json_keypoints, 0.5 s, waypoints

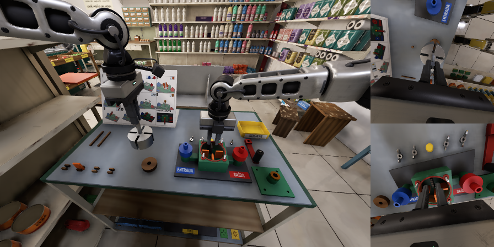R 451 -126 107, 0 0 -100, -13 -99 0, 18. L 432 128 237, 1 0 -100, -99 14 -1, 10. Base. Head -3 38. Camera 126 -4 451, 79 -4 -62, -5 -100 0
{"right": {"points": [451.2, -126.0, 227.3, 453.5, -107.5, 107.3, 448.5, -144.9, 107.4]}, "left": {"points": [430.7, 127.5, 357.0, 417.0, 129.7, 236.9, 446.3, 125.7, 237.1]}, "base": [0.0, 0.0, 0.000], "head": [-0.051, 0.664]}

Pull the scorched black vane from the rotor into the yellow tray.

{"right": {"points": [452.3, -125.7, 198.1, 454.6, -107.2, 78.0, 449.6, -144.6, 78.1]}, "left": {"points": [430.5, 127.5, 358.6, 421.4, 129.0, 238.5, 441.5, 126.3, 238.7]}, "base": [-0.2, 0.0, 0.000], "head": [-0.053, 0.662]}
